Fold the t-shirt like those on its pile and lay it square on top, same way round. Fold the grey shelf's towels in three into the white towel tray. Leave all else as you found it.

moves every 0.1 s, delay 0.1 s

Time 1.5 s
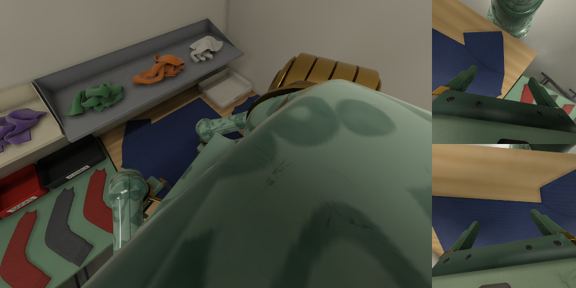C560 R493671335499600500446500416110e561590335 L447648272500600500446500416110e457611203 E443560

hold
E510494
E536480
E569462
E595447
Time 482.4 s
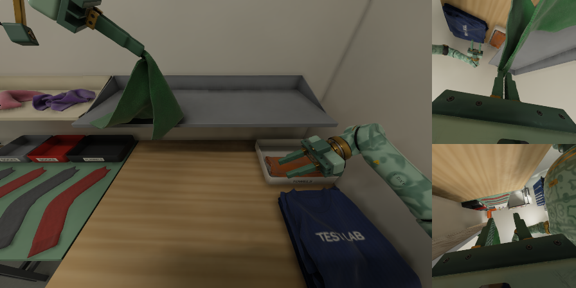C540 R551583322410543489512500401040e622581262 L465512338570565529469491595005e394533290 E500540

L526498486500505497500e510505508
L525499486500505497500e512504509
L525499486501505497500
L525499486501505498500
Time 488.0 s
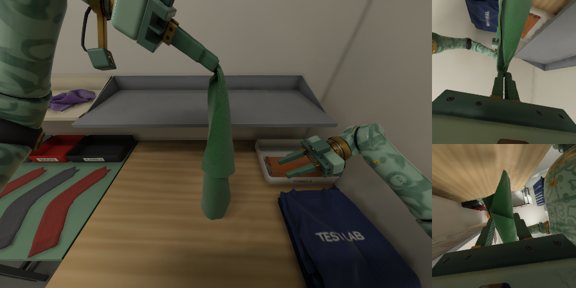C540 R551583322410543489512500401040e622582262 L501514320581557513488494599005e410537301 E500540

hold
hold
hold
hold
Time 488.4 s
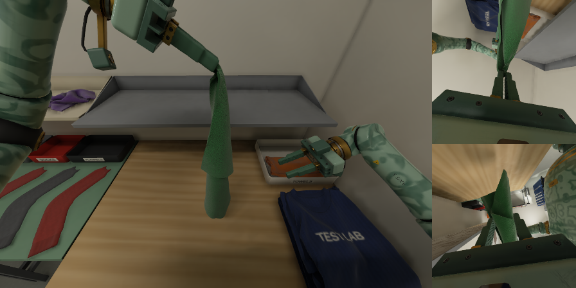C540 R551583322410543489512500401040e622582262 L501514320581557513488494599005e410537301 E500540

hold
hold
hold
hold
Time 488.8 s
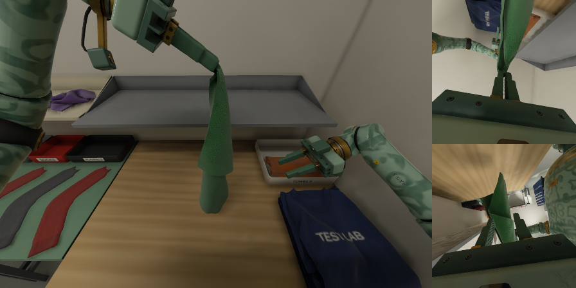C540 R551583322410543489512500401040e622582262 L501514320581557513488494599005e410537301 E500540

hold
hold
hold
hold
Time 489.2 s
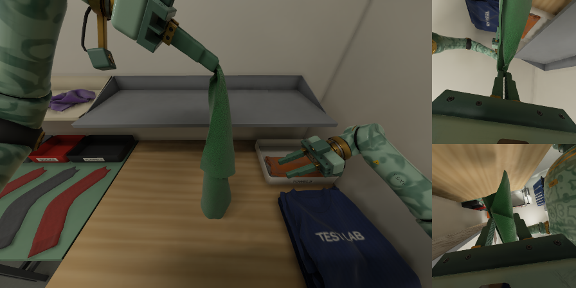C540 R551583322410543489512500401040e622582262 L501514320581557513488494599005e410537301 E500540

hold
hold
hold
hold
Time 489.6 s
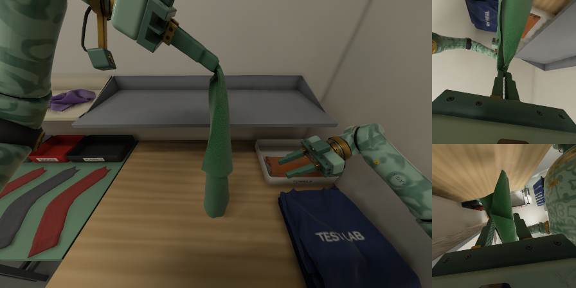C540 R551583322410543489512500401040e622582262 L501514320581557513488494599005e410537301 E500540

hold
hold
hold
hold
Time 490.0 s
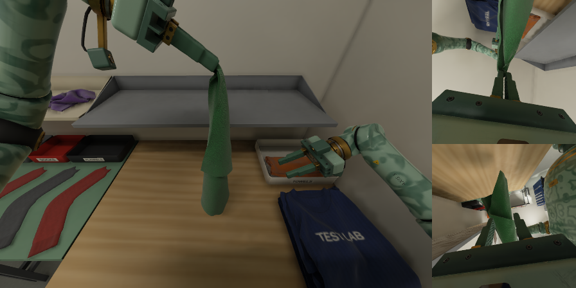C540 R551583322410543489512500401040e622582262 L501514320581557513488494599005e410537301 E500540

hold
hold
hold
hold
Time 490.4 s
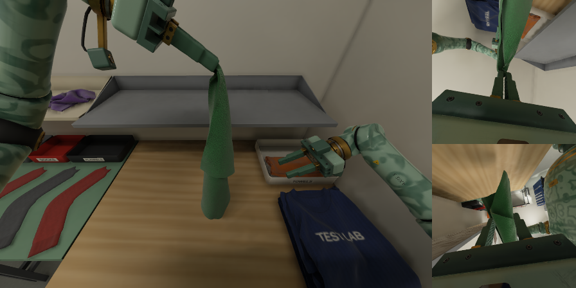C540 R551583322410543489512500401040e622582262 L501514320581557513488494599005e410537301 E500540

hold
hold
hold
hold
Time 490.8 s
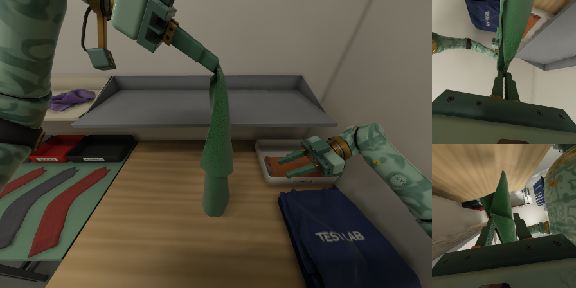C540 R551583322410543489512500401040e622582262 L501514320581557513488494599005e410537301 E500540

hold
hold
hold
hold
